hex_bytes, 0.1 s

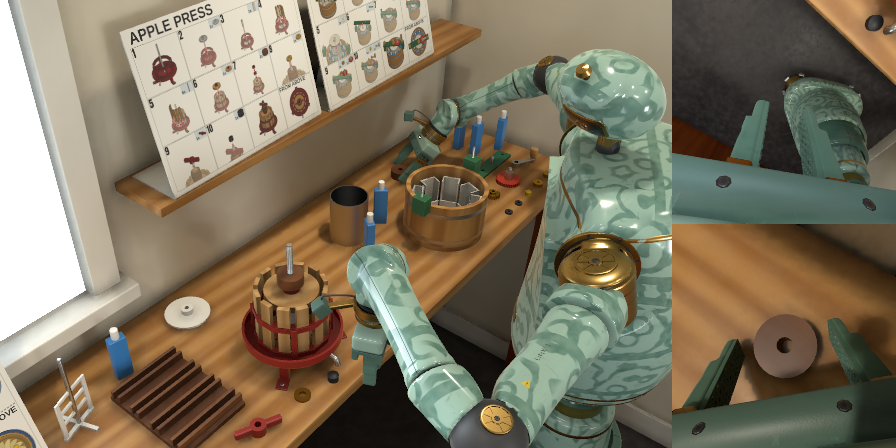R 183 1036 1663, -61 79 -7, -11 0 99, 76. L 64 877 795, -1 100 0, 26 0 96, 28. Base. Camera 1057, 0 59 81, 100 -1 0

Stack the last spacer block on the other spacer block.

8008008008008008004F7800800800800800800BF1800800800
